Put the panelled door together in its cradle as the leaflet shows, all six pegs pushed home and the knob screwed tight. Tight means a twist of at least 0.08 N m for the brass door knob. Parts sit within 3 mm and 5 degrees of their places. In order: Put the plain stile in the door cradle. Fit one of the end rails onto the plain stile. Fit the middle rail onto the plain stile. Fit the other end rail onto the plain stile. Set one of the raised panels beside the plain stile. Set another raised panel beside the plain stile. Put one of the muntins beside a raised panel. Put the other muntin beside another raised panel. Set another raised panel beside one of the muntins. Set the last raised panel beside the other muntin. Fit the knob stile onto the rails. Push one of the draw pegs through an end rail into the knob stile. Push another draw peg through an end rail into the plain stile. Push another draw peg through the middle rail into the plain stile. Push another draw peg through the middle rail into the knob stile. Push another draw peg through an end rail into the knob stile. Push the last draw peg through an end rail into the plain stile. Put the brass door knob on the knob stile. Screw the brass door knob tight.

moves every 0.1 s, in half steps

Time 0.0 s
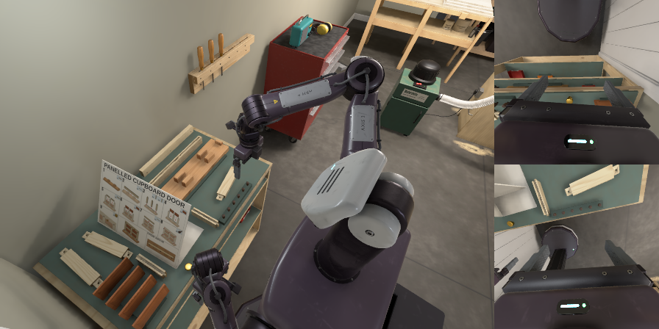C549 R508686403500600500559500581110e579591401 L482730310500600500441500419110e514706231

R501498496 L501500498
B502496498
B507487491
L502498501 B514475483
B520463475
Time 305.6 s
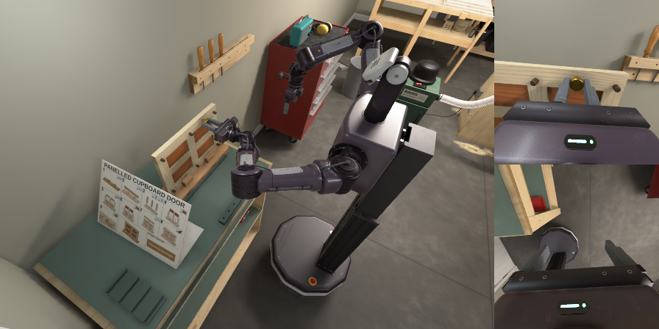C549 R567710529500600500550500587110e638616535 L461692473413499549549510586027e508658367

L503498497407498554500e499464518
L502498499408498552500e501476513
L502500499408498552500
L502498499408500552500
L502498499406498552500e511436530
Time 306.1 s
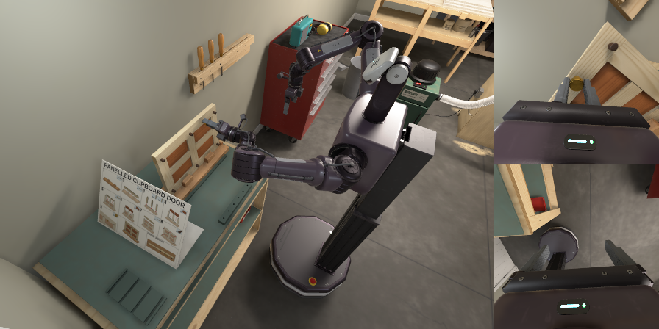C549 R566710529500600500550500587110e638615535 L461692473413499550520591537027e508644373

L503498497406498552500
L503498497415498548500e518442534
L503498495449500530500
L505498495483500510500
L506498493e497510497
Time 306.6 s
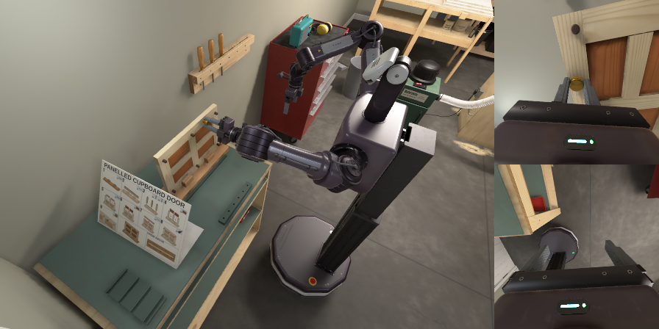C549 R567710529500600500550500587110e638615535 L462692473413499549487597478027e512631379

L508498494e495514497
L508498494e497510497
Le498508499
hold
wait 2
L501498498
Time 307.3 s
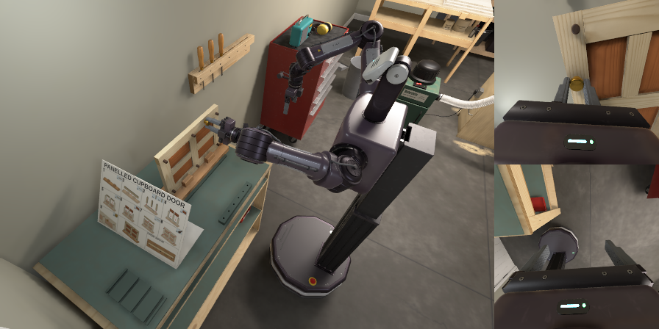C549 R567710529500600500550500587110e638615535 L463692472413499549487597478027e512632379

L498498499
L496498499
L498498499e502500509
Le502498509
L501498498499500502512
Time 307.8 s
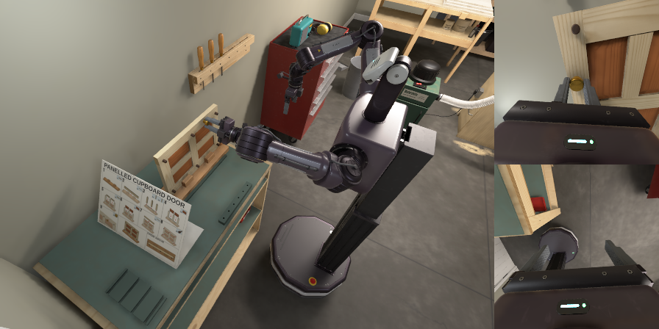C549 R567710529500600500550500587110e638615535 L462692473413499549487597478027e512632379

hold
L501498498500500500500
hold
L501500496
hold
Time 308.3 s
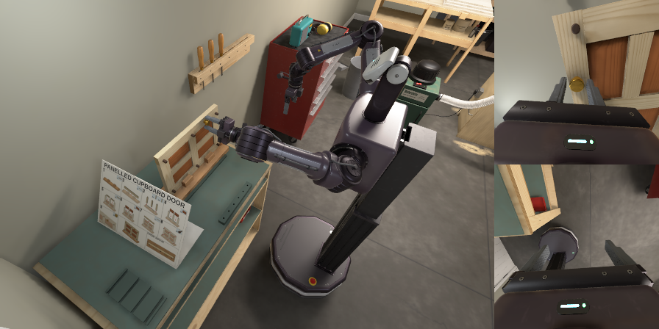C549 R567710529500600500550500587110e638615535 L462692473413499549486597478039e512632379

hold
L502498499
hold
hold
hold
L502500499539500477500e495516495
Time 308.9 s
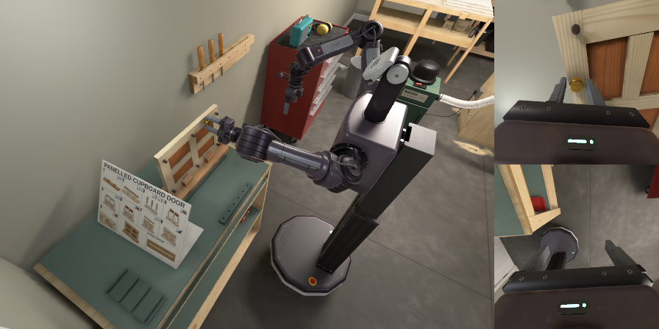C549 R567710529500600500550500587110e638615535 L462692473413499549489598482039e512632380

L502500499580502455500
L501498496592502448500e481558468
L499498496592500448500
L499500496592500450500
L502498499592502450500e491576473
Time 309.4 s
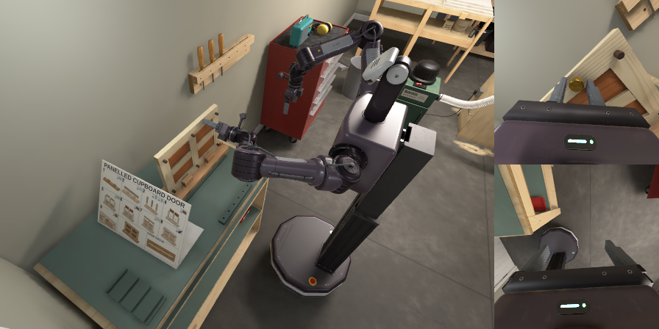C549 R566710529500600500550500587110e638615535 L462692473413499549535570563039e508645372

L502498499592502450500
L501498496592502450500
L503498497592502450500
L503498497590500449500
L502500499592500450500
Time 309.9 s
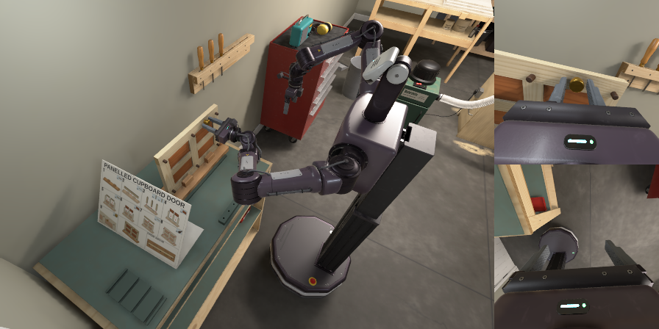C549 R567710529500600500550500587110e638615535 L462692473413499549548476585039e508664365

L502498499592502450500
L502498499592502450500e511550489
L502498499592502448500
L502500499592502448500
L503500497590500449500e516548496
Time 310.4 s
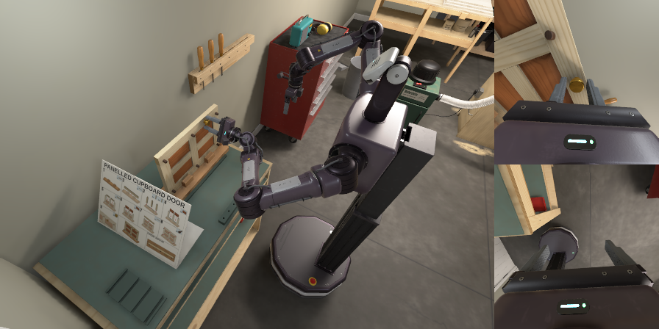C549 R567710529500600500550500587110e638615535 L462692473413499549516405526039e512679362

L502498499592500448500
L502498499592502448500e517544498
L502500499592502450500
L502498499592502450500e518540501
L502498499592502448500
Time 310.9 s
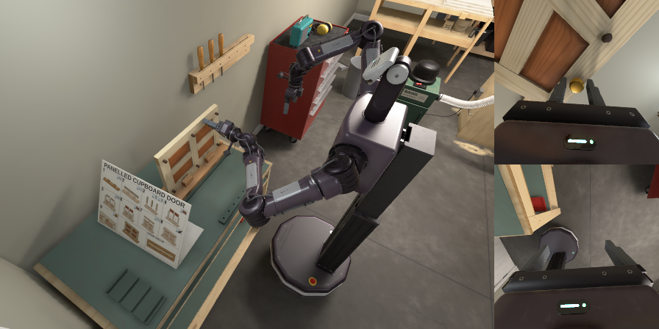C549 R567710529500600500550500587110e638615535 L462692473413499549469424443039e517691361

L502498499592502448500
L503500497590500447500e526542505
L503498497585500452500
L502498499553500471500
hold
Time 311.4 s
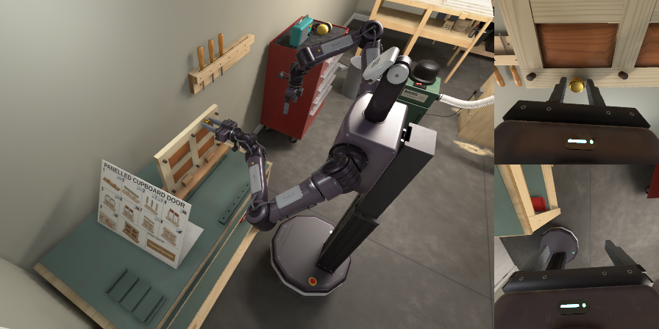C549 R567710529500600500550500587110e638615535 L462692473413499549451492413039e523702362

L501498496502500499500
L501498496500500500484
hold
hold
hold
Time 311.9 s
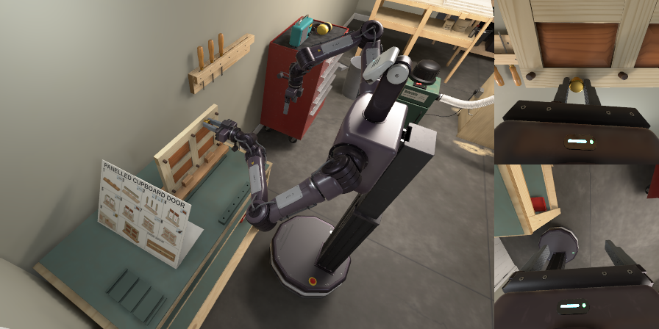C549 R567710529500600500550500587110e638615535 L462692473413499549451492413027e523702361

hold
hold
L501498498495500505494
L502498499461500523500
L502498499425500542500e474462497
L502498499410500551500
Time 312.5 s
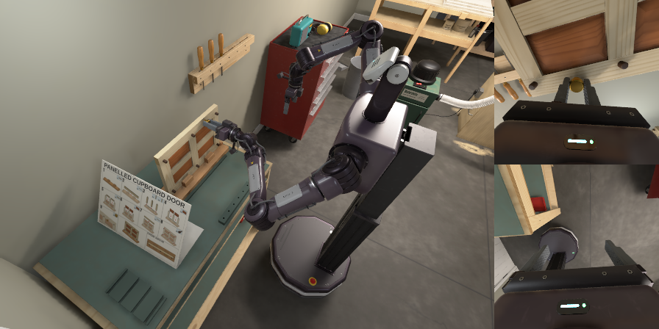C549 R567710529500600500550500587110e638615535 L462692473413499549456458421027e520698361

L501498498410500553500
L502498499410498553500e475454502
L503498497408498552500
L501498498408498552500
L502498499410498553500
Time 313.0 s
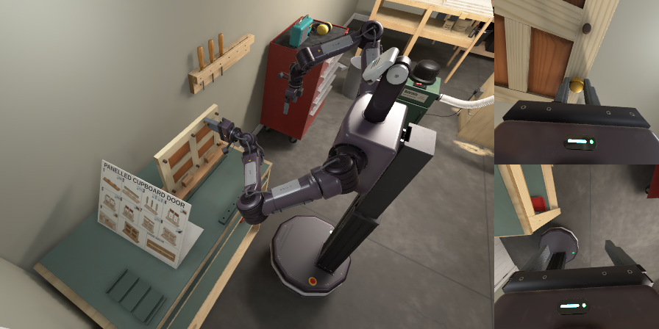C549 R567710529500600500550500587110e638615535 L462692473413499549495401488027e514686361

L502498499408498552500e481450509
L502498499408500552500
L502500499408500552500
L502500499408498552500
L502500499408498552500e488450515
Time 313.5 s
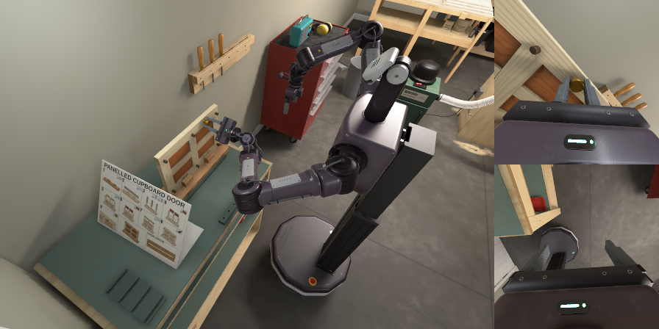C549 R567710529500600500550500587110e638615535 L462692473413499549539437567027e510673363

L501500496408498552500
L501500496410498551500
L502500499410498551500
L502498499408498552500e496438524
L502498499408498552500
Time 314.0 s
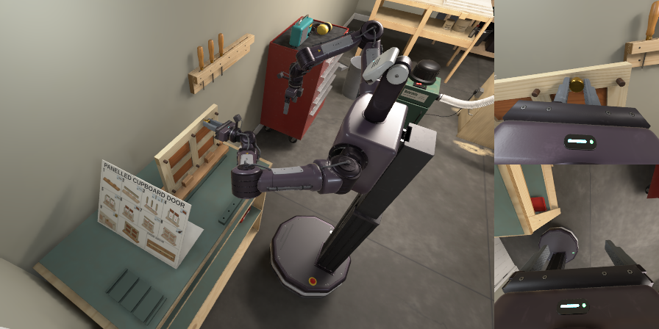C549 R567710529500600500550500587110e638615535 L462692473413499550547533582027e508657367

L501498498410498553500
L501498498410498553500
L503498497410498553500
L503498497410498553500
L502498499410498553500
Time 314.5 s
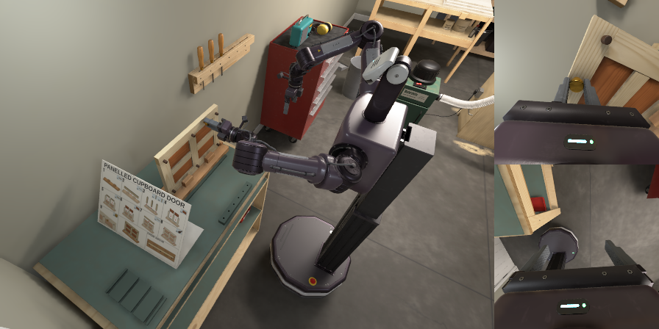C549 R567710529500600500550500587110e638615535 L462692473413499549509598519027e510639376

L502498499415498548500
L503498497449500528500
L501498496483500508500
hold
L501498498502500501500
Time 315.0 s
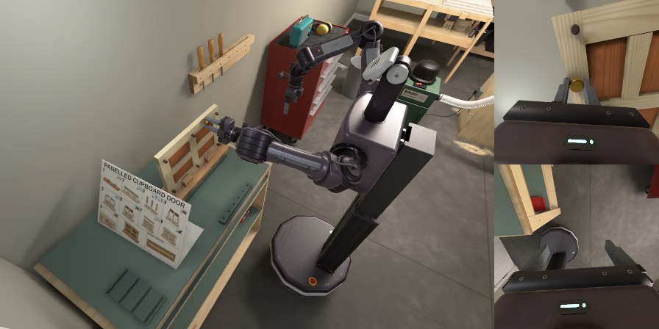C549 R567710529500600500550500587110e638615535 L462692473413500549487597477027e512632379

hold
hold
L501498496500500500512
hold
hold
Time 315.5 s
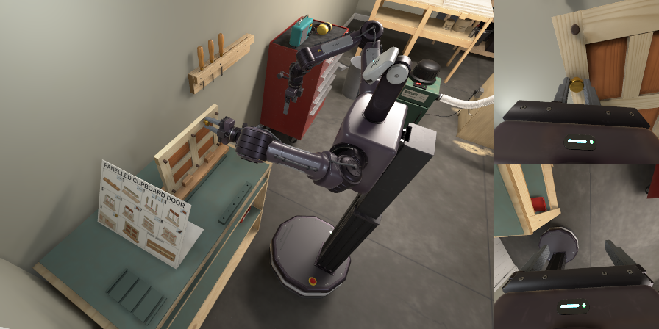C549 R567710529500600500550500587110e638615535 L462692473413499549487597478034e512632379

hold
L502498499507500496500
L502498499541500478500e496510499
L502500499575502458500
L502500499590502449500e482554473
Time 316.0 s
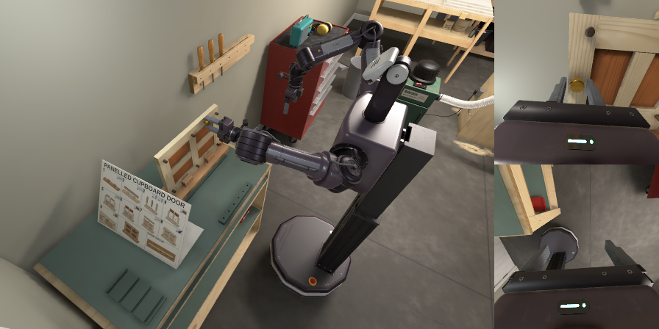C549 R567710529500600500550500587110e638615535 L462692473413499549503600507039e511634378

L499498496592500448500
L500498494592500450500e485570471
L503498497592502450500e488588466
L502500499592502450500
L501498496592500450500
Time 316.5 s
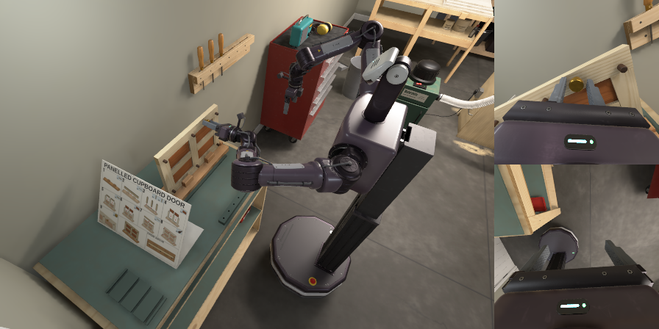C549 R567710529500600500550500587110e638615535 L462692473413500549544545578039e508655368

L502498499592502450500
L502500499592502450500
L502498499592502450500
L501498496592502450500
L503500497590502449500
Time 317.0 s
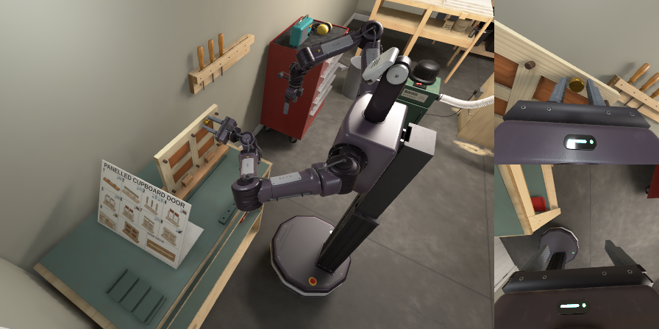C549 R567710529500600500550500587110e638615535 L462692473413499549543448574039e510672363

L502498499590500447500
L502498499592500448500e513546497
L502498499592502450500
L502498499592502450500
L502500499592500448500e519544499
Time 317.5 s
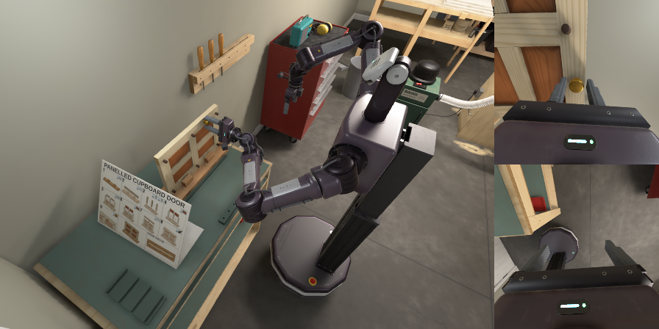C549 R567710529500600500550500587110e638616535 L462692473413499549501400500039e514686361

L502500499592500448500
L502498499592502448500
L502498499590502449500e523542500
L503498497592502450500
L502498499592502448500e525542507
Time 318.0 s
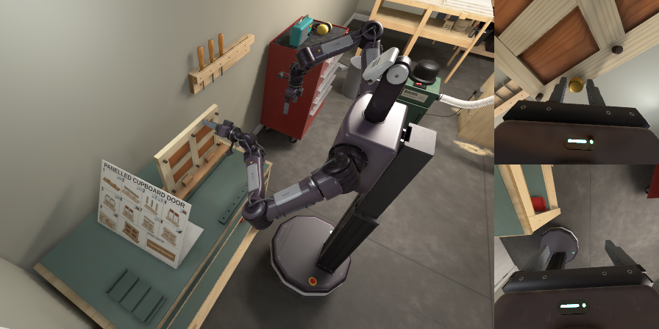C549 R567710529500600500550500587110e638615535 L462692473413499549459447426039e520698361

L502500499586500450500
L502498499553500471500
hold
hold
L503498497500500500484
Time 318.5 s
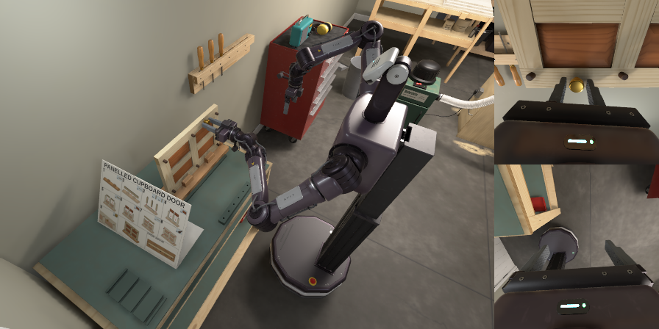C549 R567710529500600500550500587110e638615535 L462692473413499549451492413039e524704362

hold
hold
L501500498
hold
hold
L501500498493500504500
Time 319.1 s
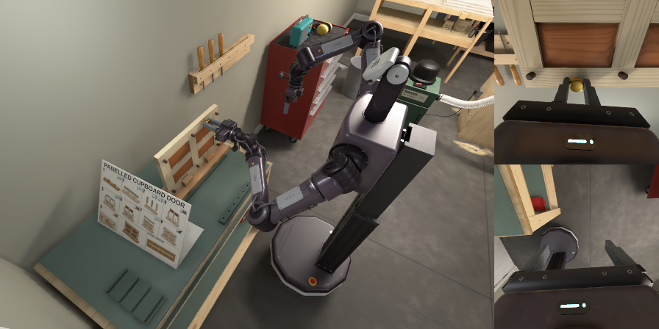C549 R567710529500600500550500587110e638615535 L462692473413499549451492413027e524704362

L501498498461500523494e484476498
L502498499427500543500
L501498498410498551500
L501498498408498552500e473456501
L502498499408498552500
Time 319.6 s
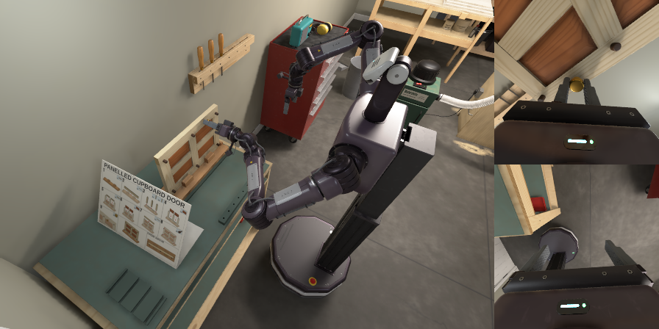C549 R567710529500600500550500587110e638615535 L462692473413499549468426441027e518694361

L503498497410498553500
L501498496410498553500e478456505
L501498498408498550500
L501498498408498552500
L502500499410500553500e484456506
